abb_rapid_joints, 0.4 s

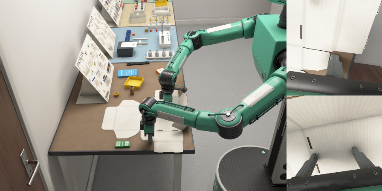R joints 76 7 -92 73 77 -82 67, 625 54 15, 2 0 -100, -1 100 0, 90. L joints 72 37 -78 68 76 -85 30, 716 304 20, 0 0 -100, 1 100 0, 0. Torso joints 689. Base. Camera 657 1409 1075, 6 -81 -58, -100 -4 -5
T_ROB_R: MoveAbsJ [76.5,6.9,-91.8,73.3,77.0,-82.4,67.2], vmax, fine, tool0;
T_ROB_R: g_MoveTo 89.6;
T_ROB_L: MoveAbsJ [71.5,36.9,-78.3,68.2,76.4,-84.9,30.0], vmax, fine, tool0;
T_ROB_L: g_MoveTo 0.0;
Set_torso [689.1];
Set_base [0.0,0.0,0.0];

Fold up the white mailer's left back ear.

T_ROB_R: MoveAbsJ [75.5,6.6,-92.6,72.6,76.8,-81.9,66.8], vmax, fine, tool0;
T_ROB_R: g_MoveTo 90.0;
T_ROB_L: MoveAbsJ [71.0,36.2,-79.2,66.4,76.1,-83.3,29.3], vmax, fine, tool0;
T_ROB_L: g_MoveTo 1.2;
Set_torso [688.0];
Set_base [0.1,0.0,0.0];
